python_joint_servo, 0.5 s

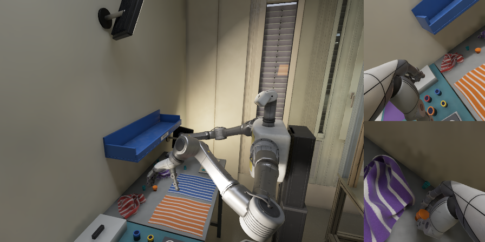R joints 51 44 -48 82 -143 61 -134, 738 -190 28, 7 0 -100, 100 0 7, 16, tips 16 36 132, 25 67 134, 6 69 135, -11 66 132. L joints -1 85 23 133 77 -81 41, 489 465 315, 0 0 -100, -100 0 0, 104, tips 9 10 133, 25 -112 135, 7 -113 135, -11 -113 131. Torso joints 753. Base. Camera 159 1179 831, 31 -91 -28, -95 -32 -1
right.servo_j([0.889, 0.762, -0.836, 1.428, -2.498, 1.073, -2.335])
right.gripper.move(0.016)
right.move_thumb(0.016, 0.036, 0.132)
right.move_index(0.025, 0.067, 0.134)
right.move_middle(0.006, 0.069, 0.135)
right.move_ring(-0.011, 0.066, 0.132)
left.servo_j([-0.018, 1.484, 0.399, 2.319, 1.341, -1.422, 0.717])
left.gripper.move(0.104)
left.move_thumb(0.009, 0.010, 0.133)
left.move_index(0.025, -0.112, 0.135)
left.move_middle(0.007, -0.113, 0.135)
left.move_ring(-0.011, -0.113, 0.131)
torso.move(0.753)
base.move(0.000, 0.000, 0.000)

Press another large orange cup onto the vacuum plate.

right.servo_j([0.900, 0.785, -0.831, 1.467, -2.480, 1.103, -2.328])
right.gripper.move(0.001)
right.move_thumb(0.015, 0.053, 0.127)
right.move_index(0.023, 0.056, 0.131)
right.move_middle(0.006, 0.062, 0.132)
left.servo_j([-0.018, 1.484, 0.401, 2.319, 1.341, -1.422, 0.717])
